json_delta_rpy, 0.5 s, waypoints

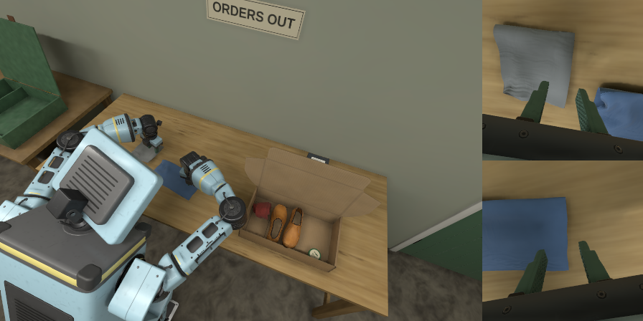R 544 -127 58, 3 4 -100, 3 -100 -4, 46. L 656 182 69, 4 18 -98, -20 -96 -18, 40. Base. Camera 37 -506 1071, 58 17 -79, 36 -93 6

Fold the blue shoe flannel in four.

{"right": {"position": {"x": 4.4, "y": 5.2, "z": -23.6}, "rotation": {"roll": 1.4, "pitch": 1.8, "yaw": -10.0}}, "left": {"position": {"x": 9.5, "y": 5.2, "z": -20.7}, "rotation": {"roll": -0.4, "pitch": 0.4, "yaw": 9.7}}, "base": {"forward": 0.2, "left": 0.2, "turn_left": 0.0}}
